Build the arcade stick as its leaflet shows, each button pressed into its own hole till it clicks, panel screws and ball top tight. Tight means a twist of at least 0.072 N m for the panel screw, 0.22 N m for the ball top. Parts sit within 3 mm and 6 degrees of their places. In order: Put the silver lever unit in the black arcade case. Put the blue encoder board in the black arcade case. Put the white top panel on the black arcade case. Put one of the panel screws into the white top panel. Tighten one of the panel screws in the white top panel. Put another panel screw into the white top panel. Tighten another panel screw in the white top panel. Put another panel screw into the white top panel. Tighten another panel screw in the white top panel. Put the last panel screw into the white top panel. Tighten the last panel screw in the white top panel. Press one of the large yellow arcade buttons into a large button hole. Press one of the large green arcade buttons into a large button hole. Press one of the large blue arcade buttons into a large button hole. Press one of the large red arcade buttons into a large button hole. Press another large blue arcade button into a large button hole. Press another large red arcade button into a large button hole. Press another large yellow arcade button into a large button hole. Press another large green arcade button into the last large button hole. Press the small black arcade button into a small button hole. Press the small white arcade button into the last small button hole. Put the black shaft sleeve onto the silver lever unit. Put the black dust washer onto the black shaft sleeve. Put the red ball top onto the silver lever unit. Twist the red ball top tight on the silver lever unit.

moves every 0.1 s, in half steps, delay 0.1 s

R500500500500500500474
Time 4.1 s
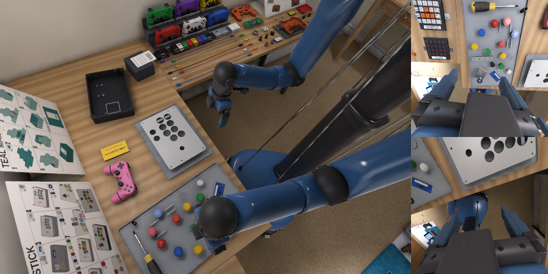C561 R528688374500600500459500591094e599654403 L517671265500600500459500591094e591633289

R502500487 L500510500
R505502469500502500500 L500528500
R509504440500506500500 L501558502
R515508406500510500500 L501590502
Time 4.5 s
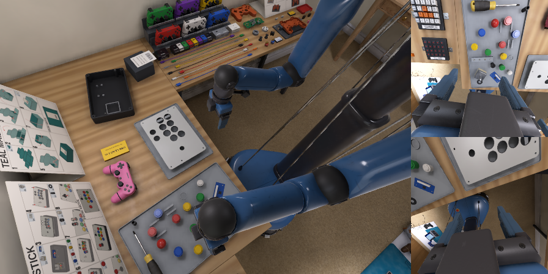C561 R529689369500600500460500592071e598654403 L517675265500600500459500591094e591633289

R519510387500512500500 L525590505
R520510378500512500500 L564568514
R522510377497514500500 L595538522
R523508378497514500500 L613514528
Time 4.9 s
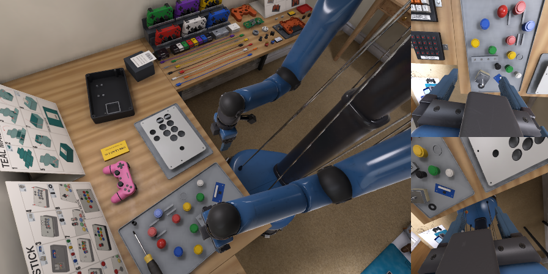C561 R533691344500600501469499595068e592653396 L526693268500600500459500591094e600640291

R523508378497512500500 L620502530
R522510377497512500500 L621500529
R520510375500512500500 L618500528
R519510374500512500500 L618500528
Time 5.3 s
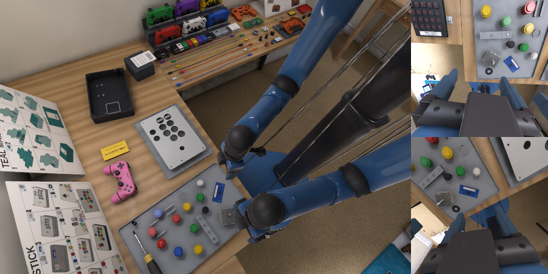C561 R538694317500600500478500598068e585650383 L552693274499600500459500591094e624651298

R519510377497514500500 L618500528
R518510382497514500500 L620500530
R515506403497510500500 L622500530
R513502434497506500500 L620502530
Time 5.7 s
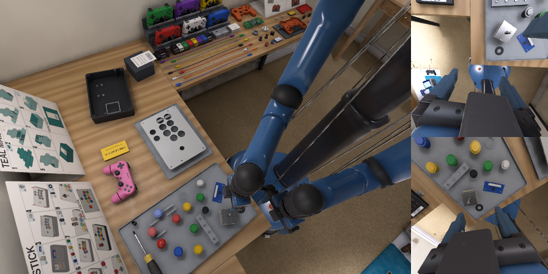C561 R542696291500600501487499599068e580641364 L578693280499600500458499591094e648654307

R506500464 L616512532
R501500489 L611528532
R499500498500502500500 L601550533
L588572533
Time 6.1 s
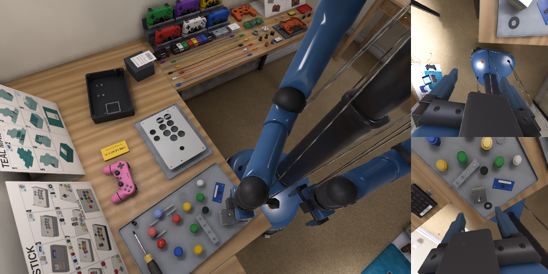C561 R543696284500600500490500599068e579636356 L604698287500600500459500591094e674649318

L577584532
L570586530
L555570524
L538548517
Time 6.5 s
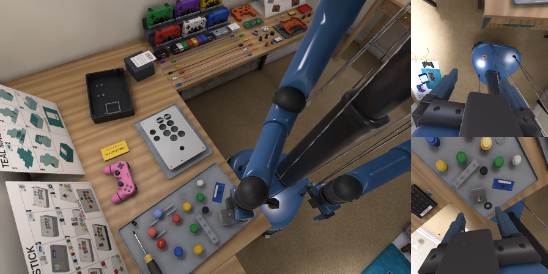C561 R543696284500600500490500600068e579636356 L620716294500600500459500591094e690641326

L521526509
hold
hold
hold
L500500500
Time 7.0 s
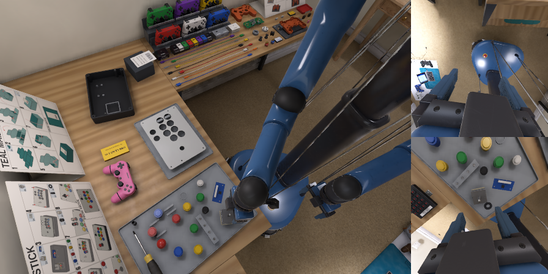C561 R543696284500600500490500600068e579636356 L624721296500600500459500591094e693638328

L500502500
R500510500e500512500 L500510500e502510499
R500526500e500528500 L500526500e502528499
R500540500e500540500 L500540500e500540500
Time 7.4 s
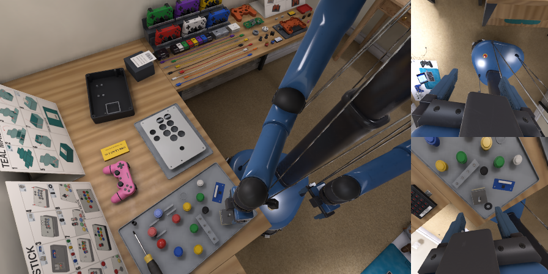C561 R543698284500600500490500600068e579637356 L624723296500600500459500591094e693639328

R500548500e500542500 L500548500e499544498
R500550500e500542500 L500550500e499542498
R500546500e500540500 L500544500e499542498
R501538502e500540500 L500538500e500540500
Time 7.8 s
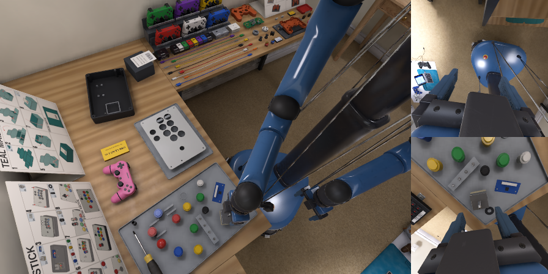C561 R543709284500600500490500600068e579646356 L624733296500600500459500591094e693648327

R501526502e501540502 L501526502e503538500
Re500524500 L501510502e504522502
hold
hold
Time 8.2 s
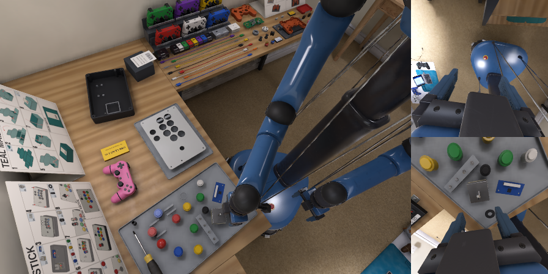C561 R543714284500600500490500600068e579654356 L624738296500600500459500591094e694656328

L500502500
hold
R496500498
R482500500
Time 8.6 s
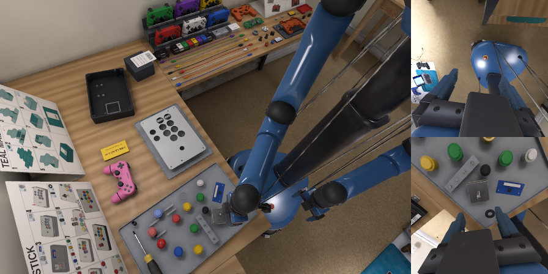C561 R543714284500600500490500600068e579654356 L624738296500600500459500591094e694656328

R464500501500502500500
R457500502
R462498501500502500500
R479500500
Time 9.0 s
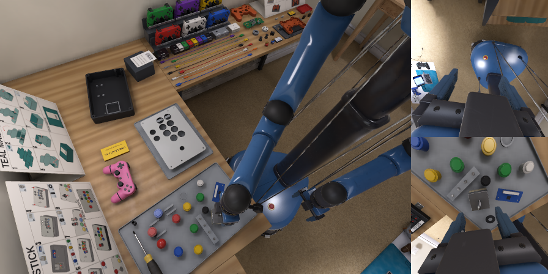C561 R536714285500600500491500600068e575651355 L624738296500600500459500591094e694656328

R493500501
hold
hold
hold
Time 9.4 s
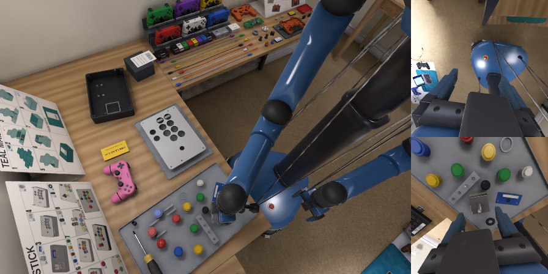C561 R534714285500600500492500600068e573650354 L624738296500600500459500591094e694656328

hold
R502510499500500503500
R503522500
R503530500
R500532500
